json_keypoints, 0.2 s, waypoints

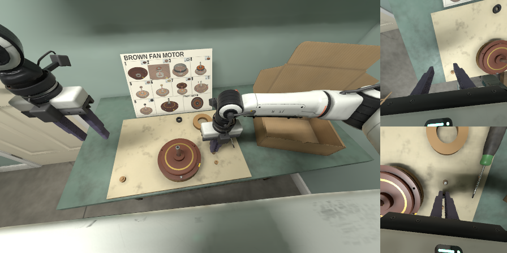R 375 -130 37, 0 0 -100, 5 -100 0, 8. L 384 279 190, 0 0 -100, -1 -100 0, 60. Base. Camera 143 -7 532, 59 -5 -81, -9 -100 0
{"right": {"points": [374.7, -130.8, 157.4, 374.0, -116.4, 37.4, 375.4, -144.1, 37.3]}, "left": {"points": [384.5, 279.1, 310.0, 383.9, 238.8, 190.0, 384.3, 319.1, 189.9]}, "base": [0.0, 0.0, 0.000]}

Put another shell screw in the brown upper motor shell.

{"right": {"points": [374.8, -129.8, 177.4, 374.3, -119.3, 57.4, 375.2, -139.3, 57.3]}, "base": [-0.1, 0.0, 0.000]}
